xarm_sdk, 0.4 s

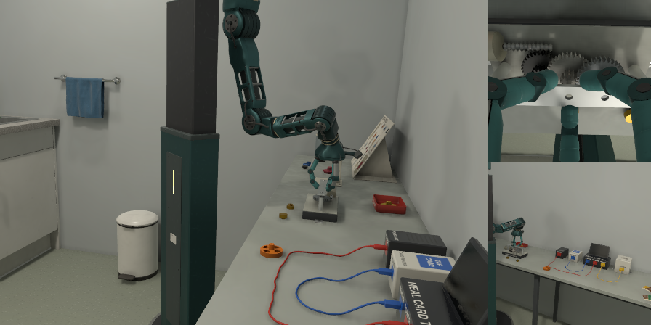R 236 -313 91, -2 5 -100, -97 -24 1, 29, tips 0 -21 151, 17 10 150, -24 14 152. Base. Camera -788 -1301 453, 56 80 -21, 83 -56 4
arm.set_servo_cartesian([236.3, -313.0, 91.4, 179.4, 3.2, -76.4])
arm.set_gripper_position(170)
arm.move_thumb(0.0, -21.4, 150.6)
arm.move_index(17.2, 9.9, 150.1)
arm.move_middle(-24.1, 13.9, 152.4)
base.move(0.0, 0.0, 0.0)

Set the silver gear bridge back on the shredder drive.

arm.set_servo_cartesian([236.4, -312.9, 81.5, 179.9, 3.0, -76.4])
arm.set_gripper_position(86)
arm.move_thumb(0.0, -18.2, 149.3)
arm.move_index(11.9, 6.3, 147.6)
arm.move_middle(-12.2, 7.0, 147.5)
base.move(-0.3, 0.0, 0.0)
